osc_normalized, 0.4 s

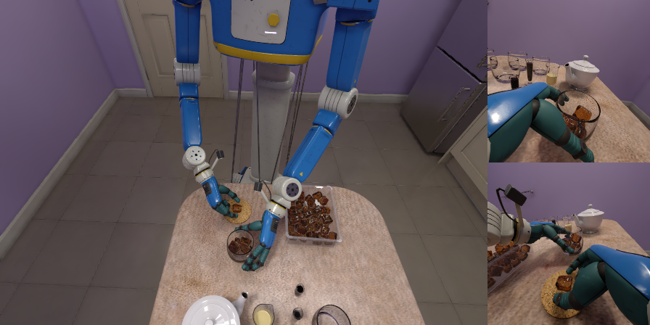R 396 29 24, -18 72 -67, 97 24 0, 28, tips 15 16 124, 15 76 125, 6 44 75. L 526 101 38, 43 -66 -61, -84 -55 0, 96, tips 15 12 123, 21 -106 124, 4 -106 125. Base. Camera 811 211 740, -64 -24 -73, -35 94 0

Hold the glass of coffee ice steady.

[0.000, 0.000, 0.000, 0.000, 0.000, 0.000, 0.53, 0.000, 0.030, 0.000, 0.001, -0.027, 0.000, 0.000, 0.000, -0.007, 0.000, 0.000, 0.000, 0.000, 0.000, 0.000, -0.83, 0.001, -0.062, 0.005, -0.001, 0.058, 0.006, 0.000, 0.053, 0.000, 0.000, 0.000, 0.000]
